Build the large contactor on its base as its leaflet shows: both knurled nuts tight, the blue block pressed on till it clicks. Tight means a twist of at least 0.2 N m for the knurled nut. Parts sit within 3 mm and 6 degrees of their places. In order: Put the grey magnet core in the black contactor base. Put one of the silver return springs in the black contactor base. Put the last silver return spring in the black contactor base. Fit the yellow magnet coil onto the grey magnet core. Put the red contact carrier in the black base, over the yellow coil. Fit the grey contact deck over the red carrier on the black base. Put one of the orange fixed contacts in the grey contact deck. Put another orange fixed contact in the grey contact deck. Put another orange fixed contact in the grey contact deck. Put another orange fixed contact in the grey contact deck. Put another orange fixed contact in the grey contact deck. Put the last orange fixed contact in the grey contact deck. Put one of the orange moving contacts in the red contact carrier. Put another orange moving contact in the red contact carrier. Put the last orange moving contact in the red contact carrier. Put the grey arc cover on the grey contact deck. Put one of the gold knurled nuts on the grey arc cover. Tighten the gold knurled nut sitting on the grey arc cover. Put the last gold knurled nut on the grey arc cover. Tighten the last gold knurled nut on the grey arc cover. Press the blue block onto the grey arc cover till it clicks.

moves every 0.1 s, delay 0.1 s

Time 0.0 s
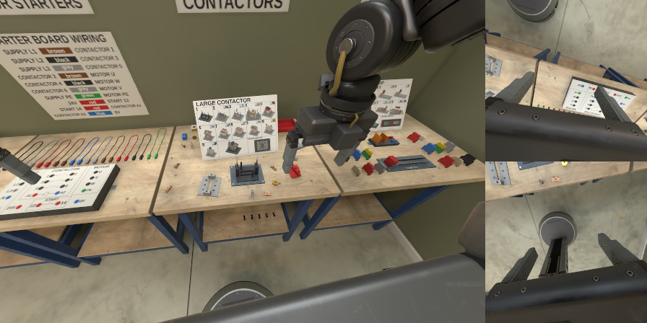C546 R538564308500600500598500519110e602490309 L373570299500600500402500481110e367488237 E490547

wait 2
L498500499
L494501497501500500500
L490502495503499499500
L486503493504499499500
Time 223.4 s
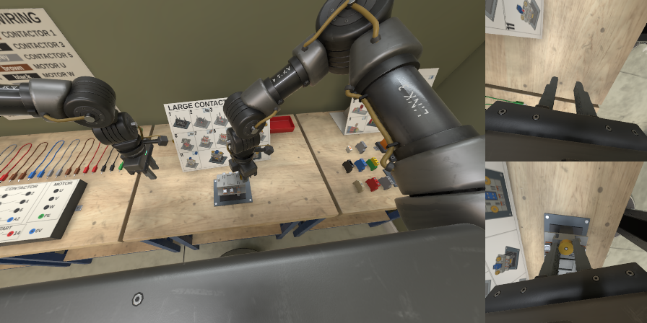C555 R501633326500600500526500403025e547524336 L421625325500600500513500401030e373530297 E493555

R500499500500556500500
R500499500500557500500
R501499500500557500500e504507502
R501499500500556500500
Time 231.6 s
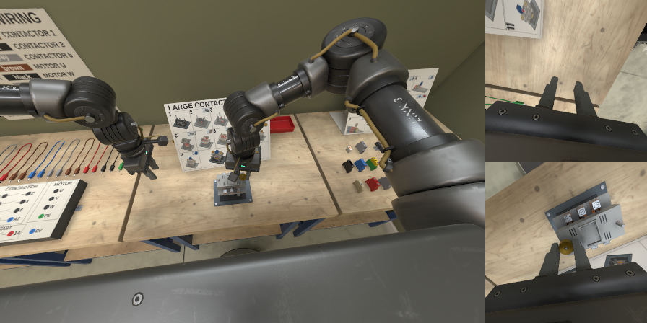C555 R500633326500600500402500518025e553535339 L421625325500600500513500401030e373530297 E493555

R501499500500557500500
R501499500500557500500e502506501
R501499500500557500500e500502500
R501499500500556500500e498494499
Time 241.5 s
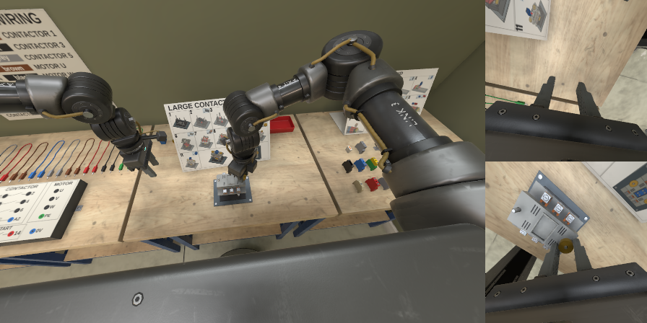C555 R500633327500600500550500587033e554539340 L420623329503600501518500402039e372530297 E493555

R509471503e510468496 L494494552503481489500
R522467506e522459494 L493497556505480488500
R535471510500499500500e536466494 L493498557506480488500
R545481512e547480495 L493498557507480489500
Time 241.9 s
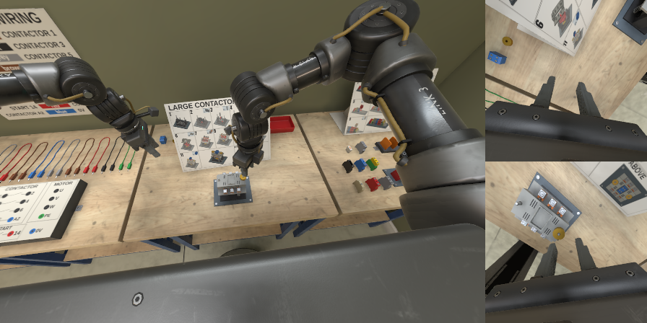C555 R506621329500600500550500586034e559528338 L417621350519598508543499410039e372532296 E493555

R551492514 L493498558507480489500
R553499515499499500500 L492499559508480490500
R553504516 L491505558509480490500
R552507516 L491511557510481491500
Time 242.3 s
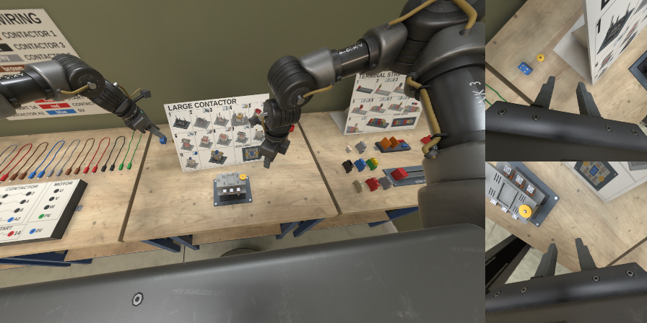C555 R529618336500600500549500587034e585524335 L412620377529592527569499428039e375541301 E493555

R550509514500499499500e545506488 L492522550509483493500
R550510514e543506486 L493534541508486495500
R543511513500499500500e536507487 L496544527506490497500
R532512509 L498550513503495498500
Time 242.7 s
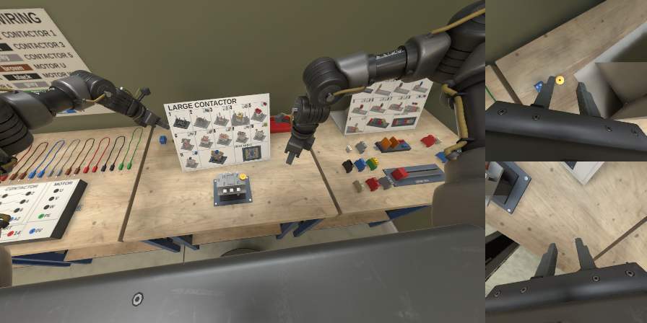C555 R547621341500600500548500588034e599526332 L409630393530586541581500442039e379550305 E493555

R518509505 L500547504
R508505502 L500540500
L501525500501500500500
L500511499
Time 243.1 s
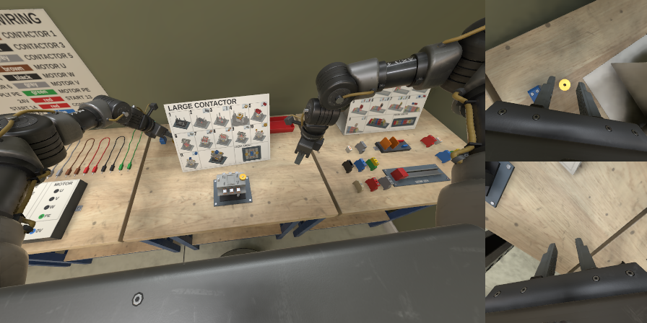C555 R554625343500600499547501588034e607529329 L409648395530585543583499444039e385563307 E493555

hold
hold
hold
L502509501
